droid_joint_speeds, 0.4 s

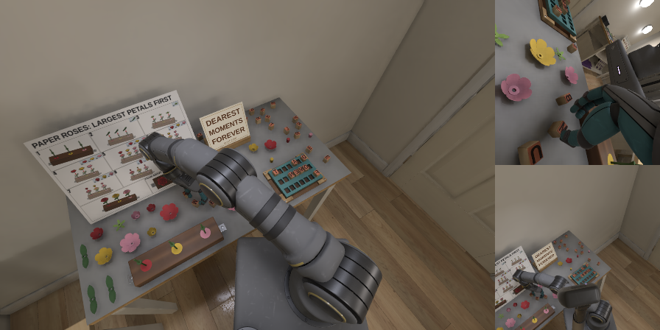R joints -52 66 0 56 1 96 161, 322 334 50, -19 8 -98, -40 -92 0, 30, tips 13 18 105, 20 61 105, 6 61 106. Torso joints 579. Base. Head 1 57. Camera 9 161 738, 54 1 -84, 1 -100 0

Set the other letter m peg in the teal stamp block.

[-0.01, 0.02, 0.00, -0.03, 0.00, 0.01, 0.01, 0.62, 0.000, 0.000, 0.000, 0.000, 0.000, 0.000, 0.000, 0.000, 0.000, 0.000, 0.000, 0.000, 0.000, 0.00, 0.00]
